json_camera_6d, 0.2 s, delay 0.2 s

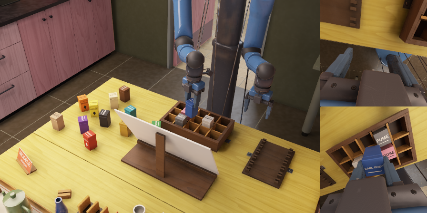R 148 -20 1523, 0 80 60, -68 -44 59, 43. L 456 26 1552, 0 80 60, -84 -32 44, 94. Base. Camera 1074, 0 -80 -60
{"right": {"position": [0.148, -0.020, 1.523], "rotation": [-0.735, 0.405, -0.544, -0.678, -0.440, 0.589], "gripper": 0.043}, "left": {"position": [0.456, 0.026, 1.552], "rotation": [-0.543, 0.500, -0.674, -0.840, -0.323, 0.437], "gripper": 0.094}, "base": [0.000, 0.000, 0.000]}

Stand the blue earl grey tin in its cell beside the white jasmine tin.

{"right": {"position": [0.193, 0.014, 1.481], "rotation": [-0.569, 0.489, -0.662, -0.823, -0.342, 0.455], "gripper": 0.033}, "left": {"position": [0.456, 0.026, 1.552], "rotation": [-0.543, 0.500, -0.674, -0.840, -0.323, 0.437], "gripper": 0.094}, "base": [0.000, 0.000, 0.000]}
